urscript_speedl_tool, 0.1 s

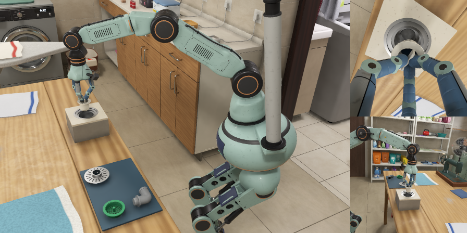R -365 665 1253, 1 100 -1, -90 1 -44, 1, tips 0 -10 146, 6 5 145, -6 5 146. Base. Camera 831, 1 51 86, 100 -3 0

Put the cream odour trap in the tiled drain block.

speedl(in_tool([-0.006, 0.001, 0.096, 0.10, 0.12, 0.04]), a=5)
rq_move(255)
set_thumb([0.000, 0.000, 0.000])
set_index([0.000, 0.000, 0.000])
set_middle([0.000, 0.000, 0.000])
set_base([0.000, 0.000, 0.00])
